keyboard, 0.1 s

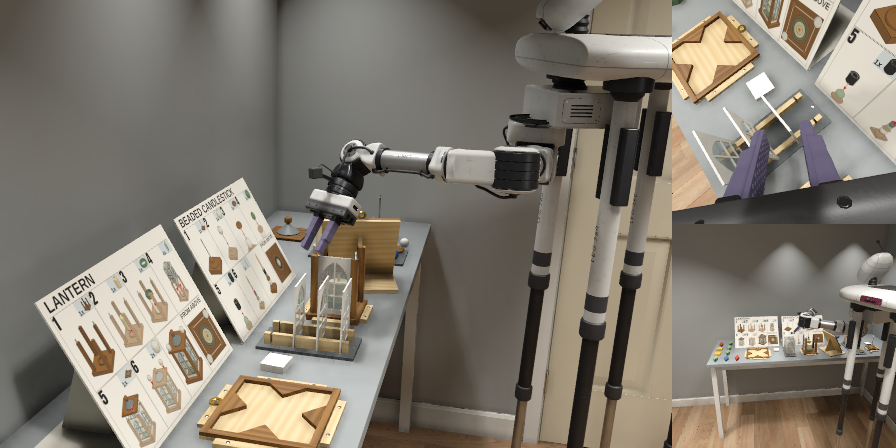R -35 467 1422, -41 77 -48, -76 0 65, 30. Base. Camera 672, 1 28 96, 100 -3 0

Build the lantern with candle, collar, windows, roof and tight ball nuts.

> a6 f6 s9 q7
